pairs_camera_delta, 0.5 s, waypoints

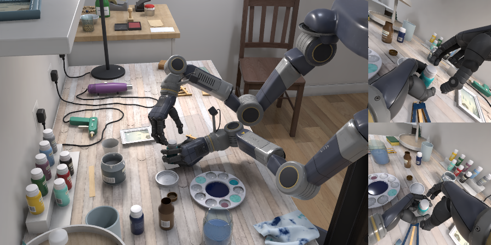R -45 49 1203, 24 92 31, -67 39 -63, 66, tips 11 -5 123, 24 77 126, 6 76 125, -10 40 66, -22 39 60. L -58 99 1236, -84 14 51, 43 -38 82, 23, tips 12 -24 123, 24 -61 124, 2 -63 124, -10 -43 58, -22 -41 52. Camera 768, 2 -85 -53

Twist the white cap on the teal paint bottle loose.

R: position x=+4 y=-4 z=+7 rotation rx=-0.6 ry=+17.7 rz=+11.2 grip=-21 thumb thumb_x=+4 thumb_y=+21 thumb_z=+2 index index_x=+0 index_y=+0 index_z=+0 middle middle_x=+0 middle_y=+0 middle_z=+0 ring ring_x=+0 ring_y=+0 ring_z=+0 little little_x=+0 little_y=+0 little_z=+0 | L: position x=+2 y=+1 z=-2 rotation rx=+1.5 ry=-0.3 rz=-0.3 grip=+17 thumb thumb_x=+3 thumb_y=+4 thumb_z=+1 index index_x=+0 index_y=-13 index_z=+2 middle middle_x=+3 middle_y=-12 middle_z=+1 ring ring_x=+0 ring_y=+2 ring_z=+7 little little_x=+1 little_y=+2 little_z=+6
